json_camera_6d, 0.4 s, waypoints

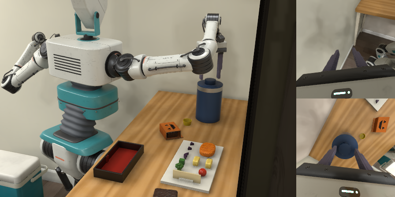R 290 -105 1579, 2 93 38, -99 7 -12, 72. L -445 -176 1992, 65 63 43, 25 36 -90, 52. Base. Camera 707, 0 -93 -37
{"right": {"position": [0.290, -0.105, 1.579], "rotation": [0.142, 0.371, -0.918, -0.990, 0.071, -0.124], "gripper": 0.072}, "left": {"position": [-0.445, -0.176, 1.992], "rotation": [0.716, -0.694, -0.073, 0.253, 0.357, -0.899], "gripper": 0.052}, "base": [0.000, 0.000, 0.000]}

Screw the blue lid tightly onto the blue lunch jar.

{"right": {"position": [0.244, -0.133, 1.546], "rotation": [0.147, 0.412, -0.899, -0.971, 0.234, -0.052], "gripper": 0.100}, "left": {"position": [-0.444, -0.176, 1.992], "rotation": [0.716, -0.694, -0.074, 0.253, 0.357, -0.899], "gripper": 0.052}, "base": [0.000, 0.000, 0.000]}
